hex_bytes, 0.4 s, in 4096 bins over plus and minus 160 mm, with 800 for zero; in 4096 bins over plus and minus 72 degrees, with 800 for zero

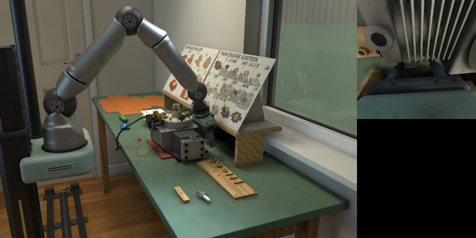R 117 476 1267, 21 96 16, -41 -7 91, 70. Base. Camera 539, 0 29 96, 100 0 0

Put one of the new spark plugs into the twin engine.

81C6E35F0814803819633800800800
